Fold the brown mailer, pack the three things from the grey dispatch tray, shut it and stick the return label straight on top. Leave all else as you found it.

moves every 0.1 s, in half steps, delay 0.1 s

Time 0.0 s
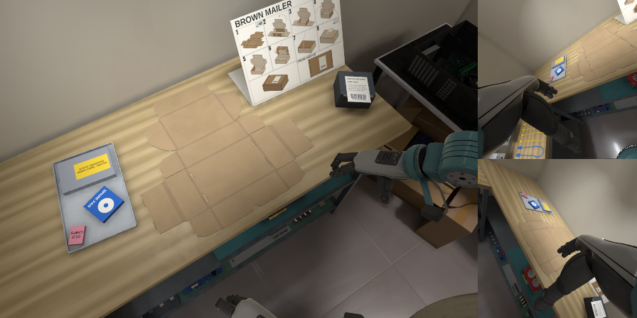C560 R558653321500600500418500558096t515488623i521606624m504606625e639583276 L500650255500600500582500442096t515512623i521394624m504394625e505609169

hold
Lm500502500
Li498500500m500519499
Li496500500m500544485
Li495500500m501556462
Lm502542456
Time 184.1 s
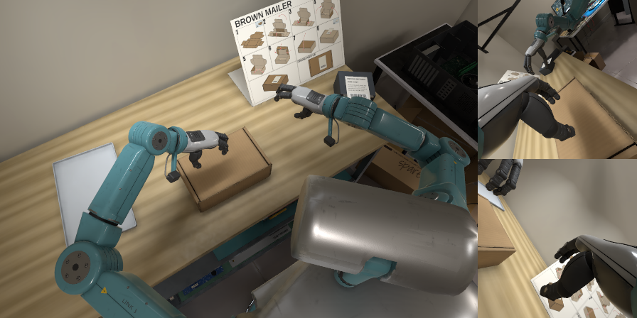C560 R532682400467584543430447548063t515508624i521586626m504586626e630683351 L471684359508599508415511448063t516492625i521414625m504414625e422653279

R584504525508544509500e530522452 L404490530510498497500
R584504525506546510500e521530453 L404490530508498498500
R586504524506546510500 L410490529508498498500
R586504524508544509500 L446494518
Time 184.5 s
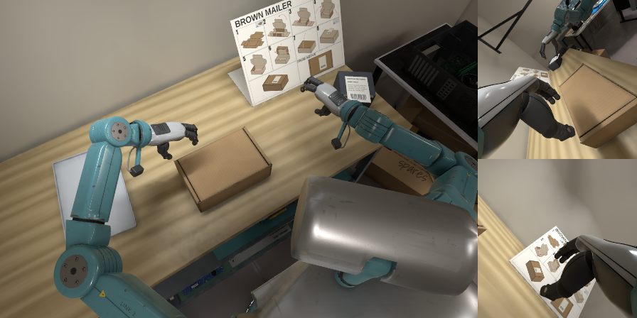C560 R550682405476579557452439564063t515508624i521586626m504586626e638687341 L451682365511598514416516448063t516492625i521414625m504414625e422653279

R586504524508546509500 L481498507
R586504524506546510500
R585506527506546510500
R585506527506546510500
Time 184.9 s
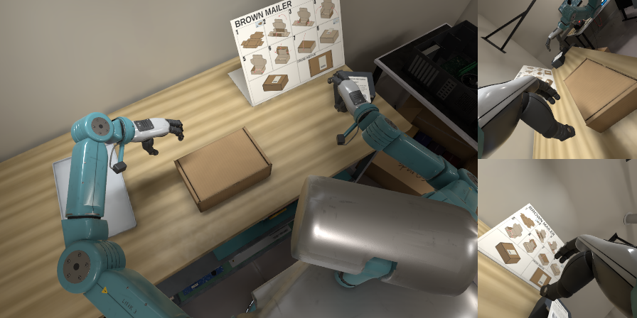C560 R568682411490574567479433571063t515508624i521586626m504586626e639693333 L444681367511598516416518448063t516492625i521414625m504414625e423653281

R579506524506542510500e484528481
R550504515504528507500
R518504508
hold
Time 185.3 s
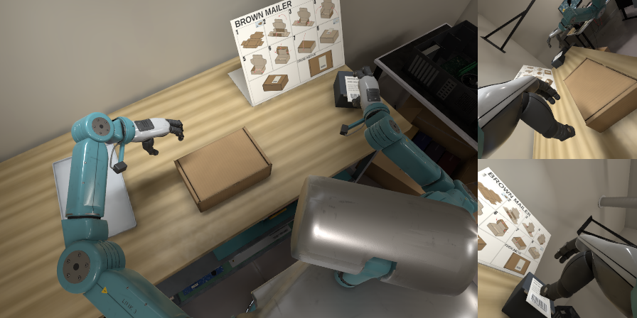C560 R584683416503571571504429571063t515508624i521586626m504586626e637699328 L444681367511598516416518448063t516492625i521414625m504414625e423653281

R500502500499500498500
hold
B495501500
B484503497
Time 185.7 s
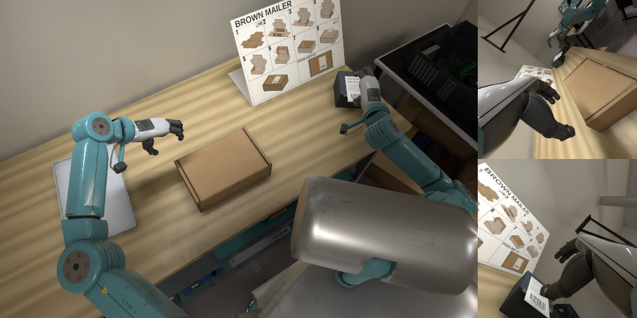C560 R584683416504571571504429571063t515508624i521586626m504586626e636699328 L444681367511598516416518448063t516492625i521414625m504414625e423653281

B470506493
B462508492
B465507493
B479504495
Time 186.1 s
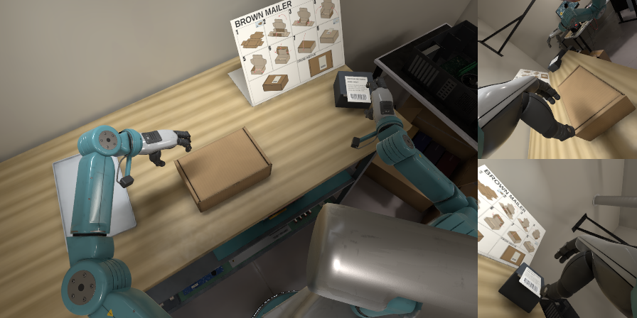C560 R592682402506571571505429570063t515508624i521586626m504586626e641699316 L450681356511598516415518450063t516492625i521414625m504414625e427653272

hold
hold
hold
hold
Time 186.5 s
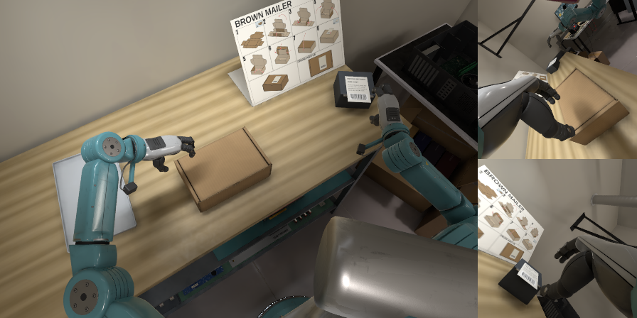C560 R594683399506571570506429571063t515508624i521586626m504586626e644699310 L452681354511598516415518450063t516492625i521414625m504414625e429653268

hold
hold
R500534521509500499500t500503500i500499500m500497500 Lt499499500i500503500m500503500
R500570539516500500500t500508500i500493500m500491500 Lt499493500i500509500m500509500
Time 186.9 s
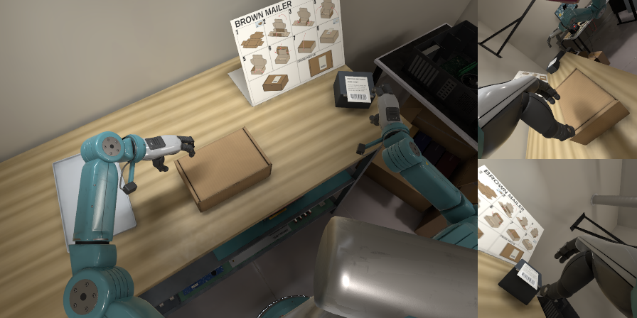C560 R594683400506570571506429570063t515508624i521586626m504586626e644699311 L452681354511598516415518450063t516492625i521414625m504414625e429653268

R499590547518500499500t500512500i500489500m500488500e466546462 Lt500489500i500512500m500512500
R498584545520500498500t500511500i500489500m500493500e462542471 Lt500490500i500505500m500507500
R498568545515500498500t500503500i500495500m500494500e461532485 Lt500496500i500505500m500506500
R499548547511500498500t500503500i500496500e464522502 Lt500497500
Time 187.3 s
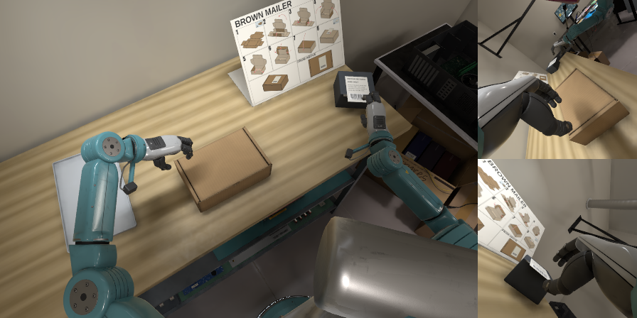C560 R594700410507560579505420560041t515519624i521575626m504575626e638708304 L452681354511598516415518450043t515482625i521424625m504424626e429653268

R503526545i500496499m500498499 Lt500498499i500502500m500502499
R504514539t501510498i500491498m500496498 Lt501487498i500508499m500505499
R504504539t500501500i500499500m500499500 Lt500498500i500501500m500501500
R505500536i500502500m500501500 Lt500491499i500506499m500503500
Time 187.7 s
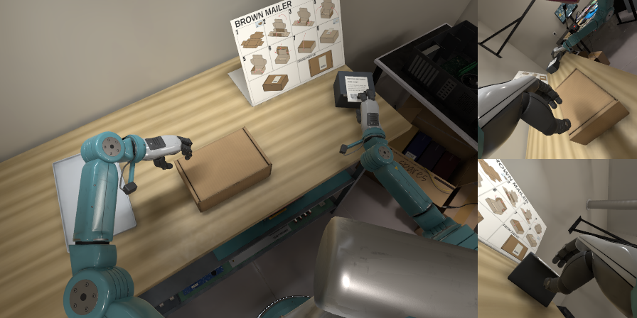C560 R594705419507558581505418557031t515524624i521569625m504571624e632710306 L452681354511598516415518450031t516476624i521430625m504429625e429653268

R501500522i500504501m500502501 Lt499505501i500497501m500498501
Lm500498500
R500500500
Lt500502500
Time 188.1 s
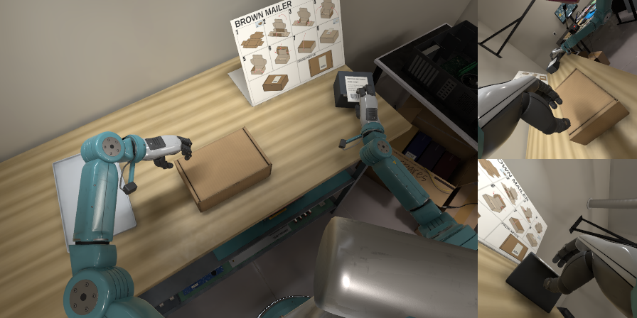C560 R594705423507558581505418557037t515521624i521572625m504573625e630710310 L452681354511598516415518450035t515478625i521428626m504428625e429653268

hold
hold
hold
R503500501
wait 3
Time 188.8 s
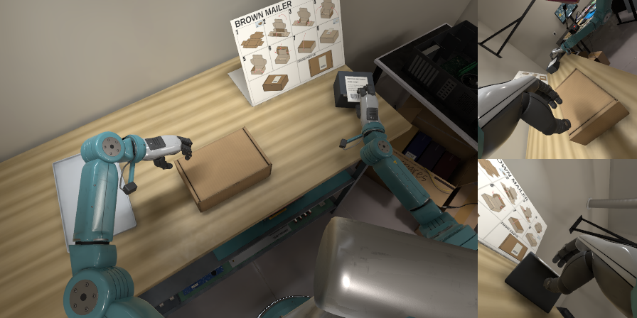C560 R595705423507558581505418557037t515521624i521572626m504573625e630710310 L452681354511598516415518450036t515479624i521428626m504427625e429653268

Rt500506500i500494500m500495500
hold
Rt500506500i500494500m500495500
Rt500505500i500494500m500495500
Rt500504500i500494500m500495500
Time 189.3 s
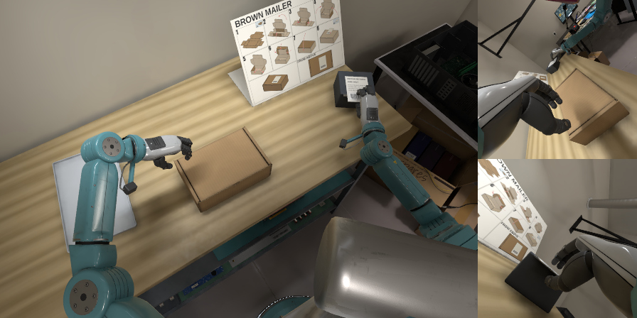C560 R595705423507558581505418557025t515527624i521566626m504568625e630710310 L452681354511598516415518450036t515479624i521428626m504427625e429653268

Rt500504500i500494500m500495500
Rt500504500i500494500m500495500
Rt500505500i500494500m500495500
Rt500505500i500494500m500495500
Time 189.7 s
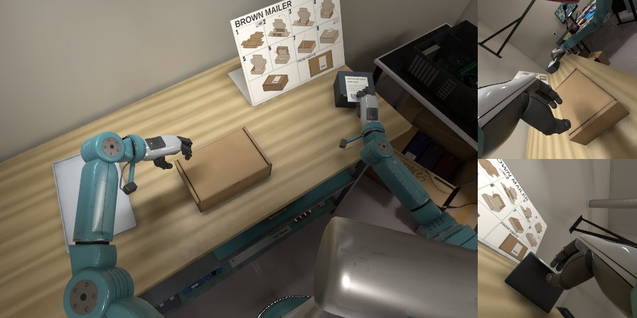C560 R595705423507558581505418557014t515532625i521559626m504562626e630710310 L452681354511598516415518450036t515479624i521428626m504427625e429653268

Rt500505500i500494500m500495500
Rt500505500i500494500m500495500
Rt500505500i500499499m500494500
Rt500500499m500494500
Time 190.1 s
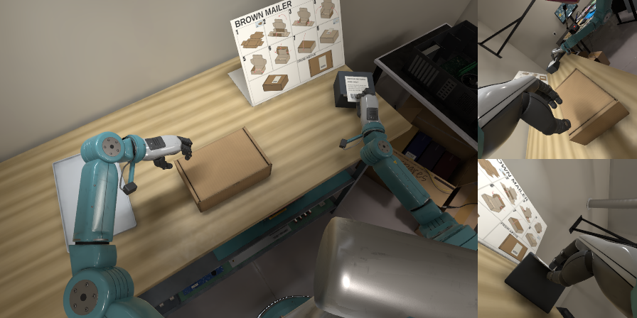C560 R595705423507558581505418557004t515536625i521554627m504556626e630710310 L452681354511598516415518450036t515479624i521428626m504427625e429653268

Rt501509497i499491497m500498499
Rt503524490i498481493m500493495
Rt505537481i497473487m501488492
Rt505539478i496472484m501487492
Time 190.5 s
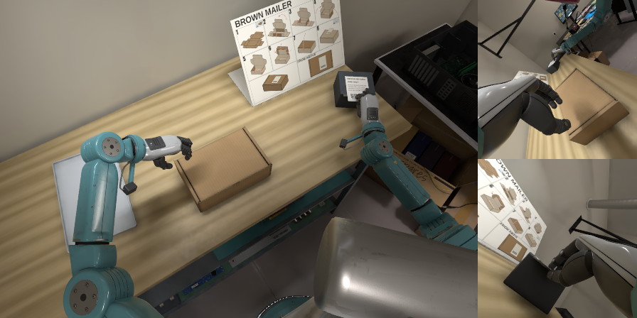C560 R595704423507557582505418557000t516539624i524552626m504553625e630710310 L452681354511598516415518450036t515479624i521428626m504427625e429653268

R497510502t503536480i493472484m501489494
Rt504534481
Ri496471484
Ri496471483
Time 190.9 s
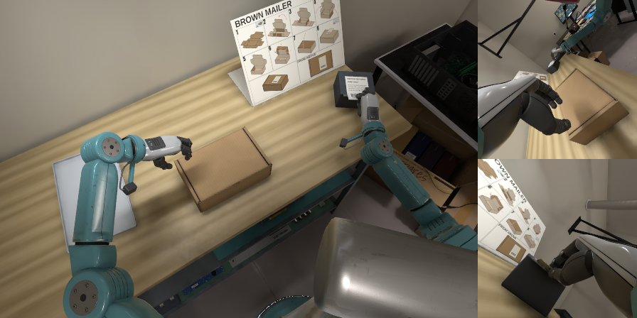C560 R595704423507556582505417556000t515541623i522552626m505553624e630710310 L452681354511598516415518450036t515479624i521428626m504427625e429653268

R498510501
R498502501
R498492501
R499472498
R499448494e525476515
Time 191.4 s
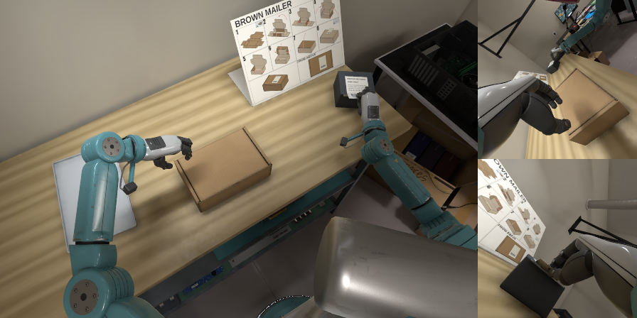C560 R595702423507557582505418557000t515541623i522551626m505551624e630709310 L452681354511598516415518450036t515479624i521428626m504427625e429653268

R498422485e531468521
R497412483e531464526
R499408482e528464528
R498412480e522464526
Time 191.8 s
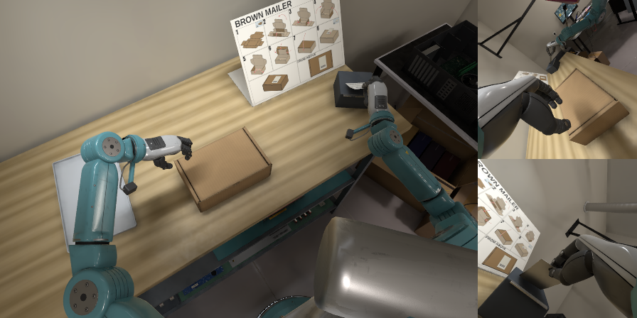C560 R594686420507558581505418557000t515542623i522550625m505552624e636703315 L452681354511598516415518450036t515479624i521428626m504427625e429653268

R499442487e513478518
R500478496e504492507
hold
hold
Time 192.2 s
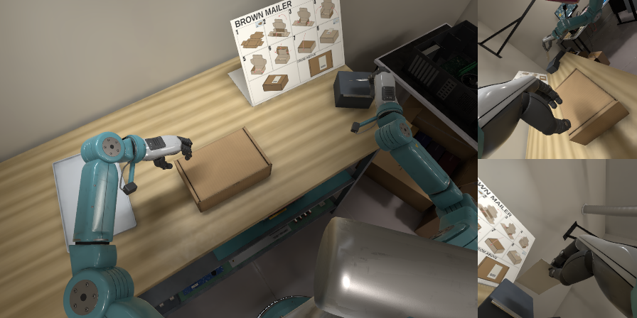C560 R594676418507558581505418558000t515542623i522550625m505552624e639699319 L452681354511598516415518450036t515479624i521428626m504427625e429653268

hold
R458500480501494502500t506533481i496472483m499490495
R419500459501488502500
R398498448500486500500e462522510
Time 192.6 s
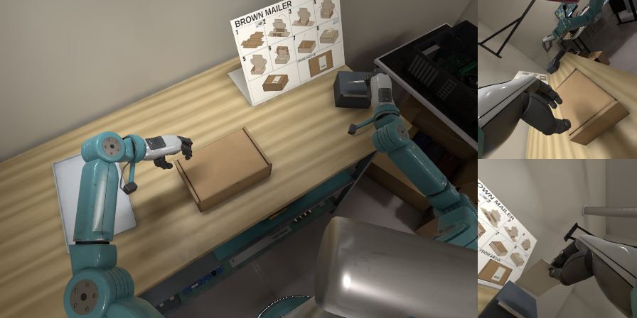C560 R588676415504558582504418557000t515542623i521550625m504553624e637699319 L452681354511598516415518450036t515479624i521428626m504427625e429653268

R399498450500486500500e458520515
R399498450499484503500e451524515
R399500450499484503500e444526512
R399498450498486501500e439524510
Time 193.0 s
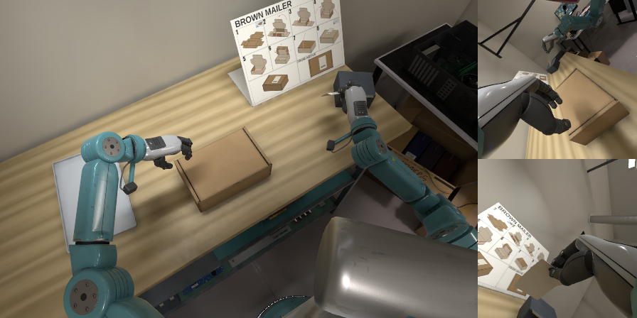C560 R567676404495558582499418558000t514542623i521550625m503553624e628705321 L452681354511598516415518450036t515479624i521428626m504427625e429653268

R402498451498486501500e433522509
R400498452501484502500e432520507
R399500450501484502500e430520503
R399498450499484503500e427516501
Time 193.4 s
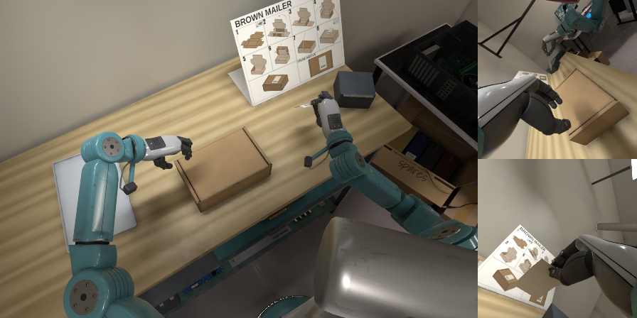C560 R546676393486557581493418557000t514542623i521550625m503553624e614709323 L452681354511598516415518450036t515479624i521428626m504427625e429653268

R399498450499486503500t508533481i496471482m502491495e426512499
R400500452498486501500
R400500452498484501500
R402498451499484503500
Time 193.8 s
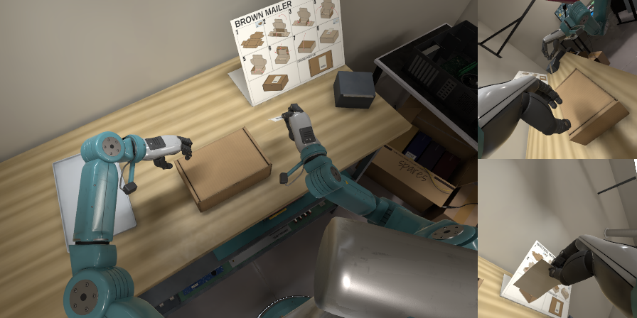C560 R524675382478558578488419557000t515542623i521550625m504553625e598712322 L452681354511598516415518450036t515479624i521428626m504427625e429653268

R401498449501484502500e436492505
R399498450501484502500e446474531
R400500452499486503500e447468533
R404504454498486501500e442480508
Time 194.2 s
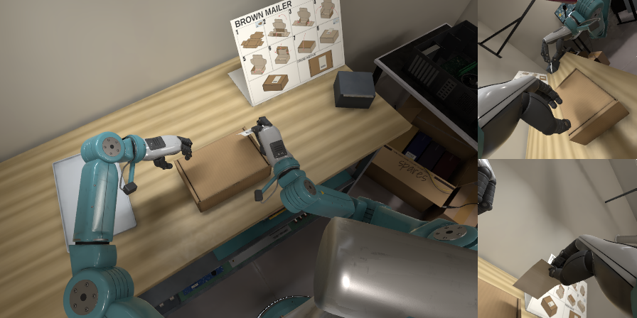C560 R503675371469557576483418555000t515542623i521550625m504553625e584711324 L452681354511598516415518450036t515479624i521428626m504427625e429653268

R412512456498486501500e446492487
R440532468498490501500e474504483
R469550483500494500500
R493554488
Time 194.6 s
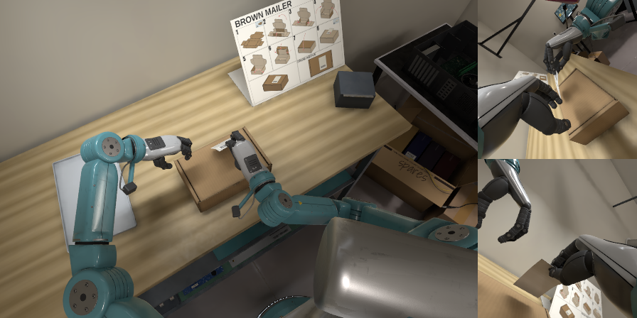C560 R487679363463558573480418554000t515542623i521550625m504553625e574708323 L452681354511598516415518450036t515479624i521428626m504427625e429653268

R505546485t508532482i496470482m501491496
R511544482
R511546480
R511548482
